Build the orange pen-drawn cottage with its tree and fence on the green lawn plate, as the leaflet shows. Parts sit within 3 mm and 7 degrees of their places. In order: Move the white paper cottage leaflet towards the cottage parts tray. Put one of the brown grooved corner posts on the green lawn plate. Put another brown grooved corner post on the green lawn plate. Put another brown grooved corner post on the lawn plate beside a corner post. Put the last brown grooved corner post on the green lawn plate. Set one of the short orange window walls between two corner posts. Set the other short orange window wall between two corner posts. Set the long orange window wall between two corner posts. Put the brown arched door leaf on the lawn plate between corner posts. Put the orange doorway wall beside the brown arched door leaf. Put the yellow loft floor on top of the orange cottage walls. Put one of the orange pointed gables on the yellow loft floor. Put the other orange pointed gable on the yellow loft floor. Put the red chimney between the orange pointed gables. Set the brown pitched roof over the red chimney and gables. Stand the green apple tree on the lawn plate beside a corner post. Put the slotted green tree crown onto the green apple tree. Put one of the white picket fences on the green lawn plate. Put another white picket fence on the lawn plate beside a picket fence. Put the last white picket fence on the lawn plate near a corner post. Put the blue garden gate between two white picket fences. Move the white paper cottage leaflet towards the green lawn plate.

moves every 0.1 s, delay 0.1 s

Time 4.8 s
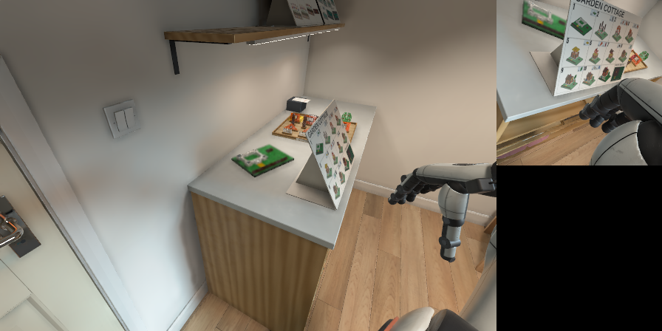C533 R600603344500600500491500600136t521485675i530648677m506649678r482650673l460647646e525542252

hold
R500498500
R500495500e500495500
R500490500e500490500
R500486500e500485500
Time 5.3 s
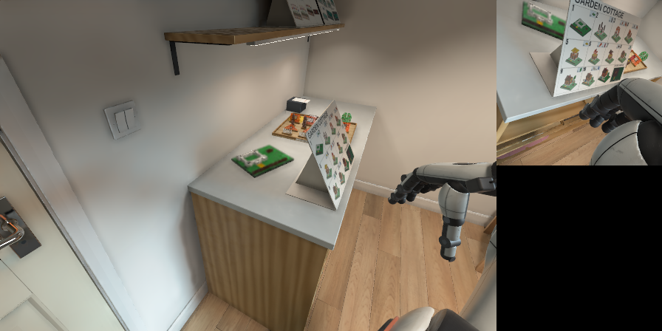C533 R600602344500600500491500600136t521485675i530648677m506649678r482650673l460647646e525542252

R500482500e500482500
R500478500e500480500
R500474500e500480500
R500476500e500480500
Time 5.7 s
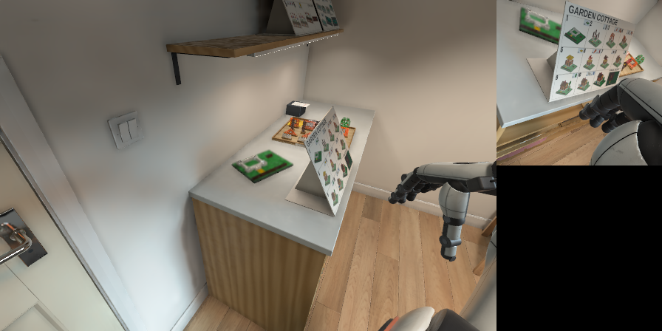C533 R601601344500600500491500600136t521485675i530648677m506649678r482650673l460647646e525543252

R500479500e500480500
R500480500e500480500
R500481500e500480500
R499481500e500480500
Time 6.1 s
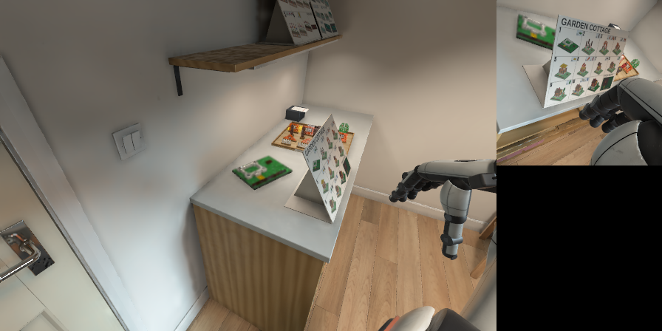C533 R601601344500600500491500600136t521485675i530648677m506649678r482650673l460647646e525542252

R499479500e500479500
R500479500e500479500
R500479500e500479500
R500479500e500480500
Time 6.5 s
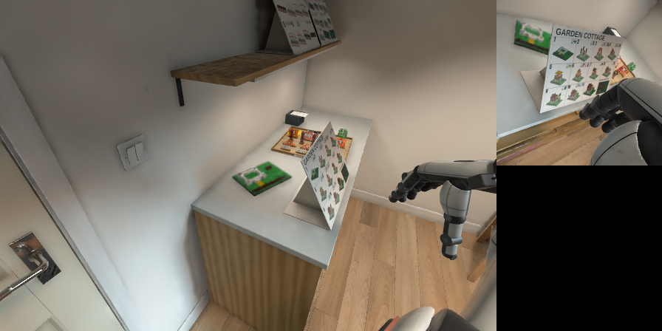C533 R601601344500600500491500600136t521485675i530648677m506649678r482650673l460647646e525543252

R500480500e500480500
R500481500e500480500
R500480500e500479500
R500479499e500479500
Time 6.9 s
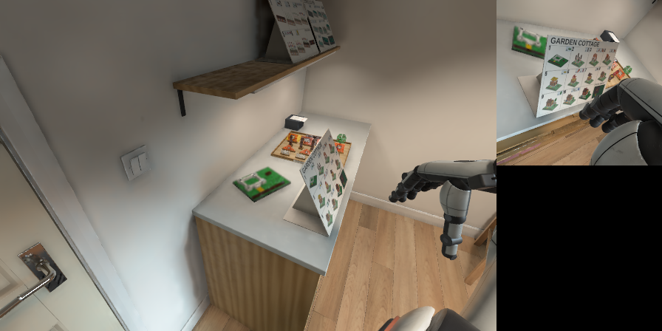C533 R601601344500600500491500600136t521485675i530648677m506649678r482650673l460647646e525543252

R500478499e500479500
R500480500e500480500
R500480500e500480500
R499480500e500480500
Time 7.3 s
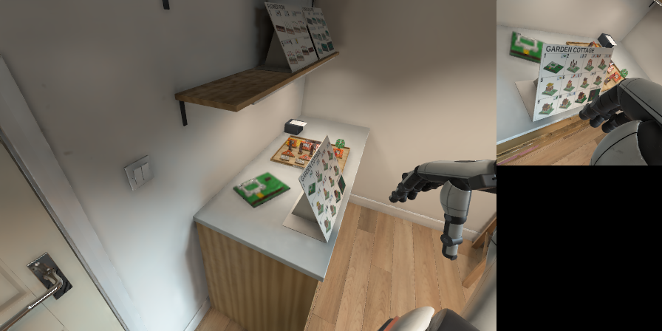C533 R601601344500600500491500600136t521485675i530648677m506649678r482650673l460647646e525542252

R500480500e500480500
R500480500e500480500
R500480500e500480500
R500481500e500480500
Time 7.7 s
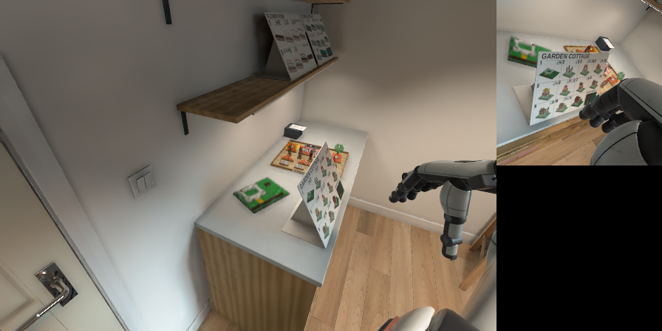C533 R601601344500600500491500600136t521485675i530648677m506649678r482650673l460647646e525542252

R500483500e500480500
R500487500e500481500
R500493500e500489500
hold
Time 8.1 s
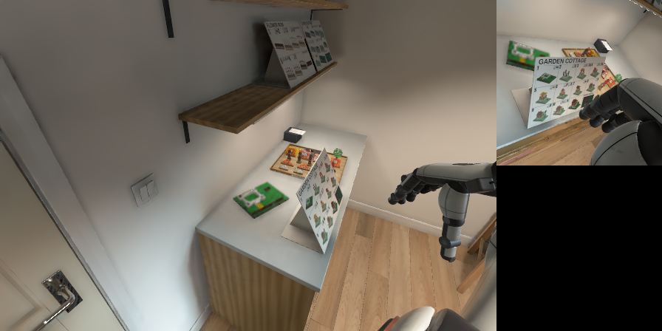C533 R601603344500600500491500600136t521485675i530648677m506649678r482650673l460647646e525542252

hold
hold
hold
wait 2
B500495503
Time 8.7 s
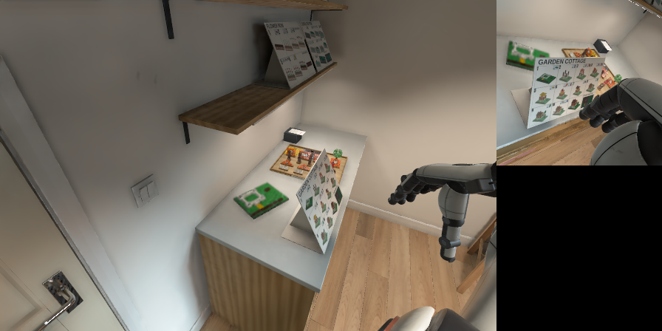C533 R601603344500600500491500600136t521485675i530648677m506649678r482650673l460647646e525542252

B501487508
B502478514
B503470519
B504463524
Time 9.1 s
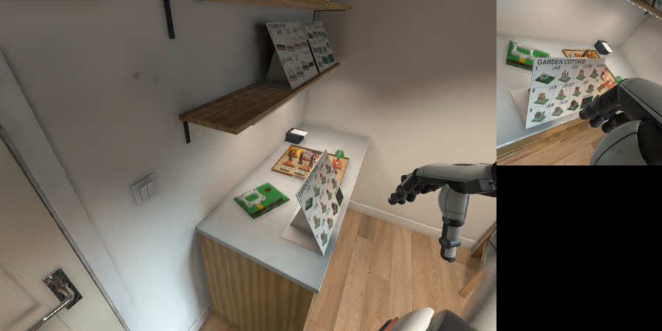C533 R601603344500600500491500600136t521484675i530648677m506649678r482650673l460647646e527542252

R501499500 B505456529
B506450533
B507443537
B508439540
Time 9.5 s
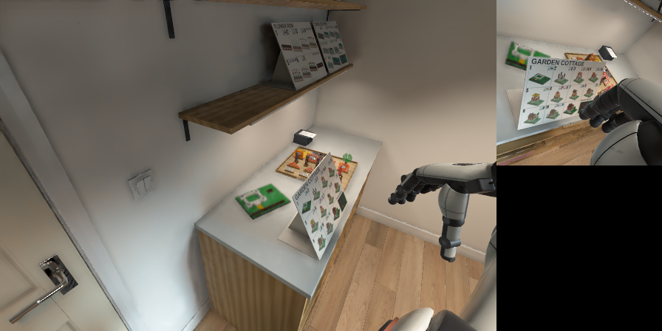C533 R601602344500600500491500600136t521484675i530648677m506649678r482650673l460647646e528542253

B508436542
B508433543
B509431544
B509431545
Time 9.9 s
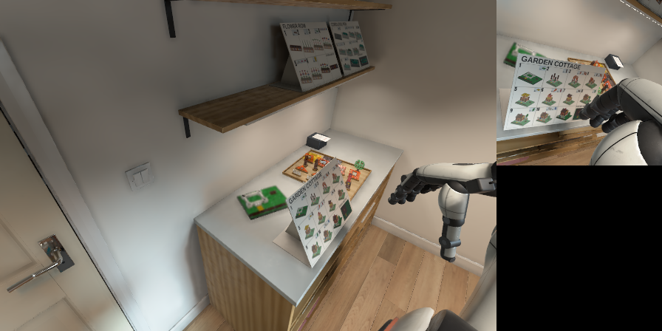C533 R601602344500600500491500600136t521484675i530648677m506649678r482650673l460647646e528542253

B509432545
B508434544
B508435543
B507440539
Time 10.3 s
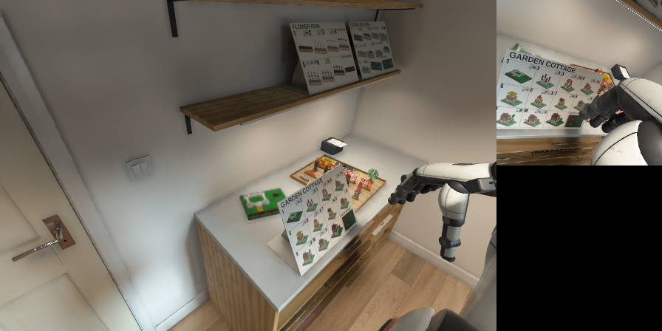C533 R600602344500600500491500600136t521484675i530648677m506649678r482650673l460647646e525542252

B507443537
B506448534
B505455530
B504462525
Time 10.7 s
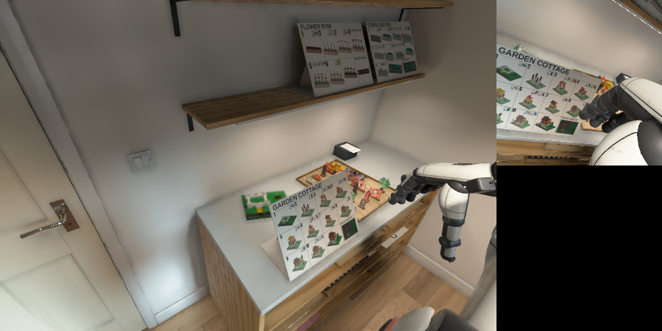C533 R600603344499600500491500600136t521484675i530648677m506649678r482650673l460647646e524542252

B503469520
B502477515
B502485510
hold
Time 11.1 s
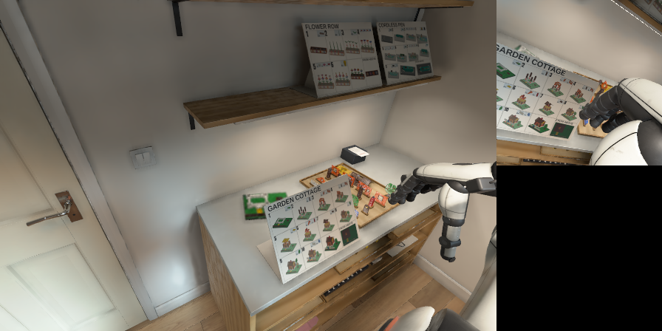C533 R600603344499600500491500600136t521484675i530648677m506649678r482650673l460647646e524542252

B501496501
B501492502
B503485505
B505479507
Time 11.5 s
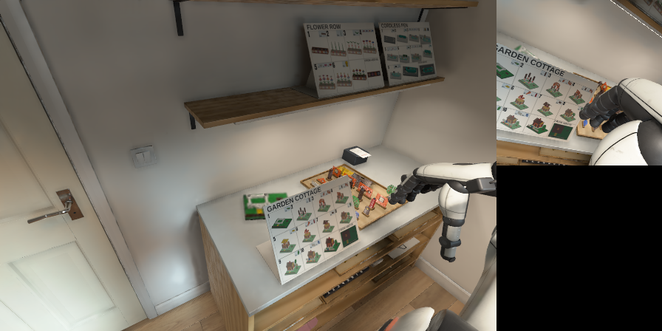C533 R601602344500600500491500600136t521484675i530648677m506649678r482650673l460647646e526542252

B507473509
B508467511
B509461512
B511456514
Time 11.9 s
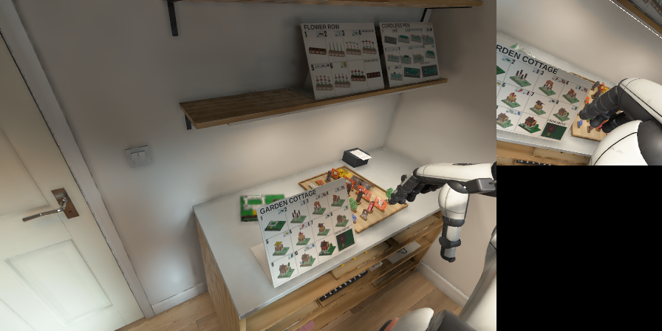C533 R601602344500600500491500600136t521484675i530648677m506649678r482650673l460647646e525542252

B512451516
B513448517
B514443519
B515439521
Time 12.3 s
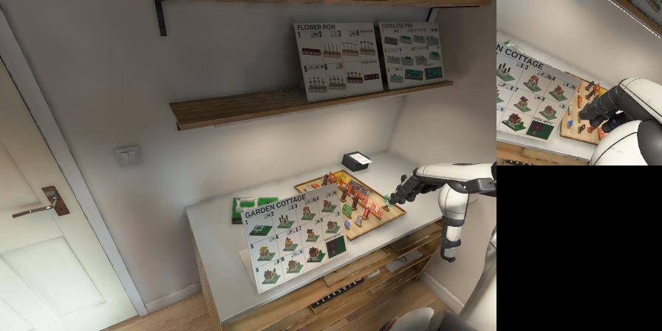C533 R601602344500600500491500600136t521484675i530648677m506649678r482650673l460647646e525542252

B516436522
B516435521
B517433522
B518430523
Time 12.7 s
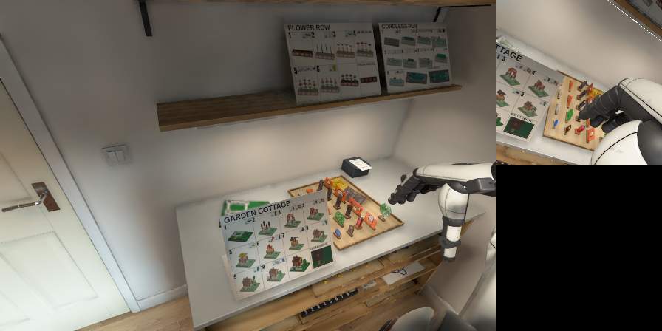C533 R600602344500600500491500600136t521484675i530648677m506649678r482650673l460647646e525542252

B518431523
B518429524
B517430523
B517431523
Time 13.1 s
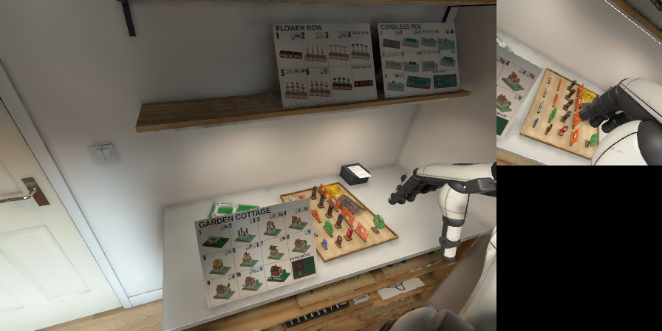C533 R600602344500600500491500600136t521484675i530648677m506649678r482650673l460647646e524542252

B517433522
B517434522
B516436521
B515440520
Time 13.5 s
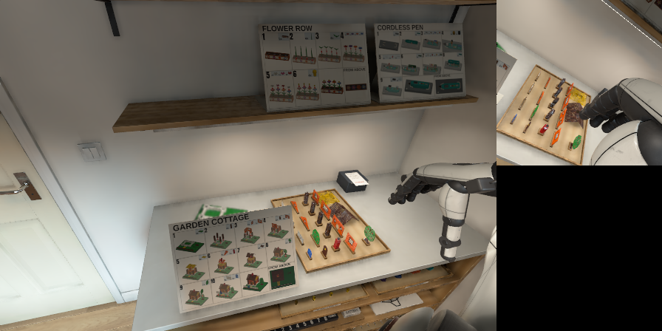C533 R600602344500600500491500600136t521484675i530648677m506649678r482650673l460647646e528542253

B514445518
B513449517
B511452516
B510457514
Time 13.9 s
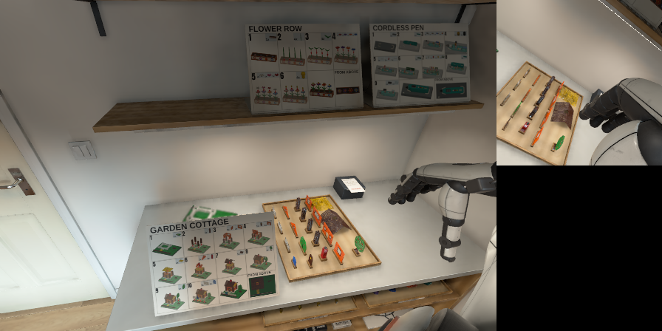C533 R600602344499600500491500600136t521484675i530648677m506649678r482650673l460647646e525542252

B509463512
B508469510
B506474509
B505480507
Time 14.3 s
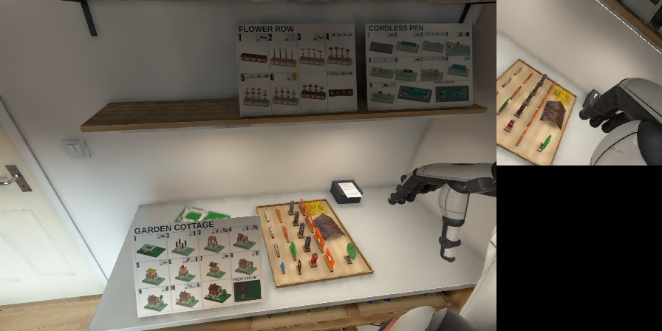C533 R600602344499600500491500600136t521484675i530648677m506649678r482650673l460647646e526542252

B503487505
B502493502
hold
hold
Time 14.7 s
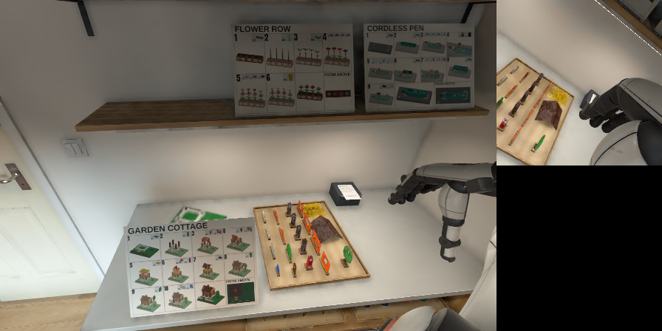C533 R600603344499600500491500600136t521484675i530648677m506649678r482650673l460647646e524542252

hold
hold
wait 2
Ri501500500r500489502l500498501
Ri502500500m502500500r500447494l502472509
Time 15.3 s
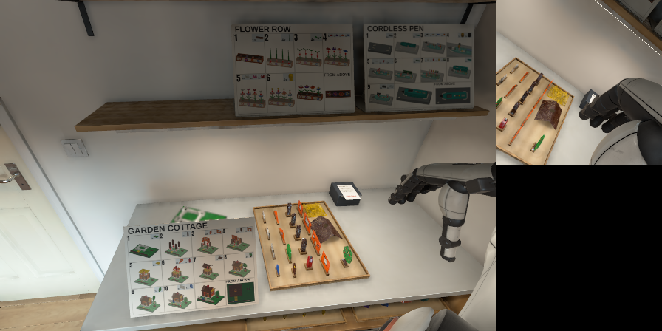C533 R600602344500600500491500600136t521484675i530648677m506649678r482649673l460647646e524542252

Ri503500500m503500500r502413457l508428497
Rr504427428l510414458
Rr502467438l507444433
Rr501494470l502482450
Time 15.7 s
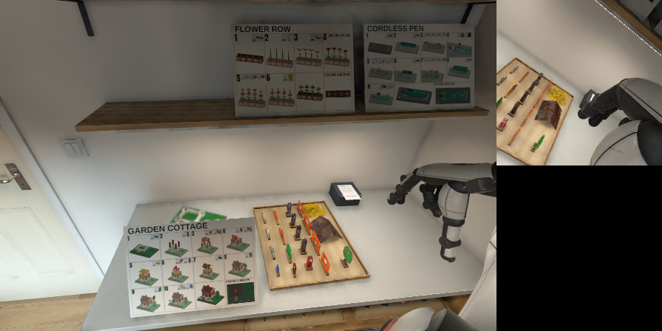C533 R600602344500600500491500600136t521484675i533648677m508649678r484561630l468571640e524542252

Ri501500500r501499493l499503479
Rr501500497l500502494
Rr500500497l501501496 B504502500
Rr500501494l501500497 B515507501
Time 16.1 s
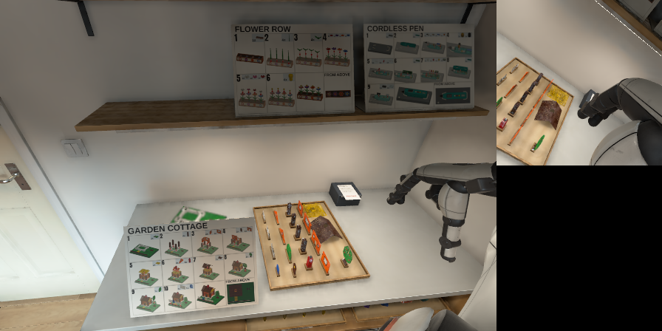C533 R600602344500600500491500600136t521484675i534648677m509649678r486556599l469556588e524542252

Rr500500497 B526513502
Rr500501498l500500499 B531516503
Rr500501499 B525513502
B512506501
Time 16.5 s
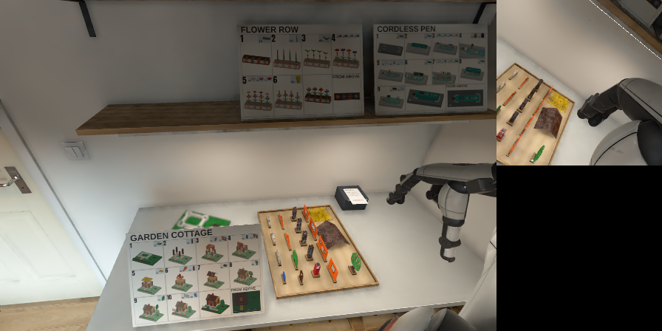C533 R600603344499600500491500600136t521484675i534648677m509649678r486556595l470556585e525542252

hold
hold
hold
hold
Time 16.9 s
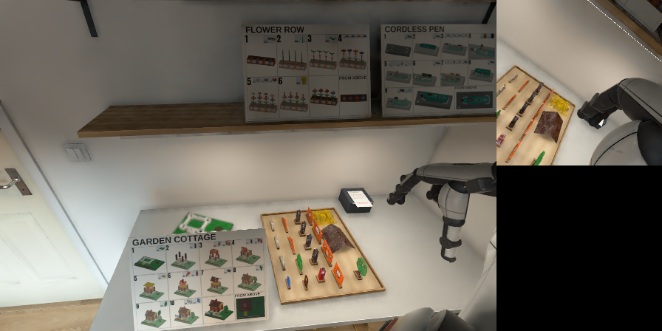C533 R600602344500600500491500600136t521484675i534648677m509649678r486557594l470556585e524542252

B500499500
B500491500
B500477500
B500463500
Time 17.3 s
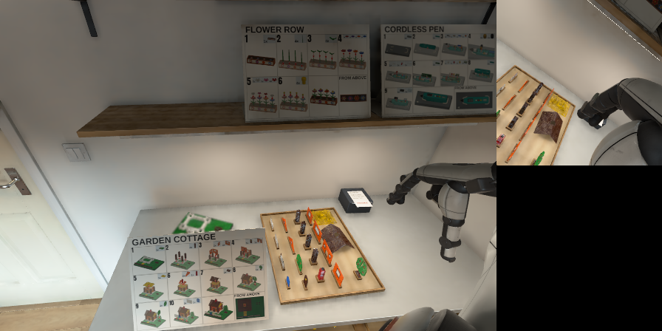C533 R601602344500600500491500600136t521484675i534648677m509649678r486557594l470556585e527542252

B500451500
B500445500
B500446500
B500451500
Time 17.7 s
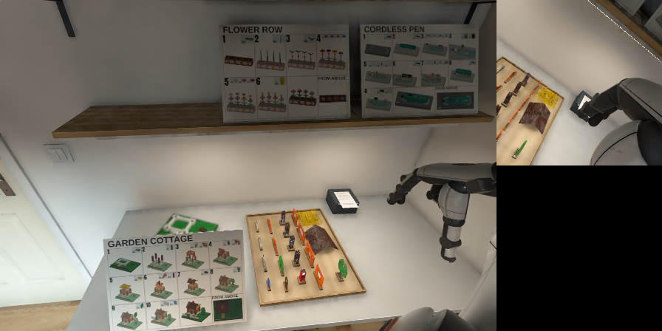C533 R601603344500600500491500600136t521484675i534648677m509649678r486557594l470556585e524542252

B500460500
B500474500
hold
hold
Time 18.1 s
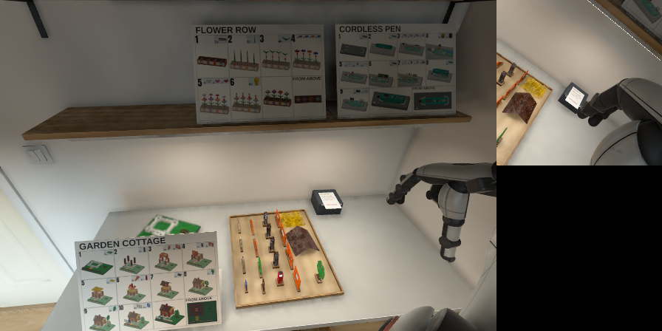C533 R600603344499600500491500600136t521484675i534648677m509649678r486557594l470556585e523542252

hold
hold
hold
hold
